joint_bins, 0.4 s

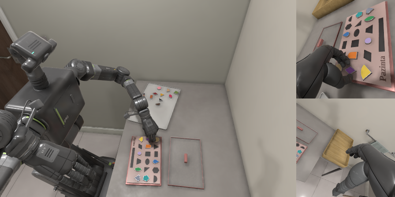R joints 126 74 -66 116 -81 110 -137, 313 -340 498, 0 0 -100, 100 0 0, 96, tips 15 -12 123, 21 106 124, 4 106 125, -13 107 122, -28 104 102. L joints 41 44 -60 110 51 -56 8, 426 111 37, 0 0 -100, -67 75 0, 25, tips 15 -26 124, 24 -67 126, 6 -67 125, -10 -42 56, -22 -41 51. Torso joints 346. Base. Camera 590 -538 1019, -17 70 -70, 98 19 -4

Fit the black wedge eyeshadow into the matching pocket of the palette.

128 128 128 128 128 128 128 255 128 128 128 128 128 128 128 128 128 128 128 128 128 128 128 121 147 142 150 102 112 188 70 128 128 128 128 127 128 128 128 128 128 129 134 128 130 133 127 128 128 128
